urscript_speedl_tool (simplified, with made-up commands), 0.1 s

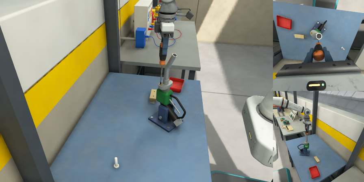R 117 347 846, -1 100 1, 1 1 -100, 33. Base. Camera 744, 0 55 84, 100 0 0

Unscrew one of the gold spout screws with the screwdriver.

speedl(in_tool([0.005, 0.004, -0.001, 0.02, -0.01, -2.14]), a=5)
rq_move(201)
set_base([0.000, 0.000, 0.00])
